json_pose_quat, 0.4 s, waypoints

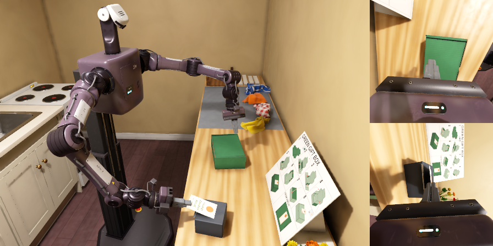R 519 -330 108, 88 39 -26, 28 2 96, 0. L 619 169 191, 18 -10 -98, -93 -34 -14, 0. Base. Camera 805 -1075 870, -32 84 -45, 94 33 -4
{"right": {"position": [0.519, -0.330, 0.108], "rotation": [0.308, 0.465, 0.644, 0.524], "gripper": 0.000}, "left": {"position": [0.619, 0.169, 0.191], "rotation": [0.010, -0.813, 0.573, -0.103], "gripper": 0.000}, "base": [0.000, 0.000, 0.000]}

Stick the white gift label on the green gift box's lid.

{"right": {"position": [0.514, -0.307, 0.160], "rotation": [0.303, 0.460, 0.647, 0.527]}}
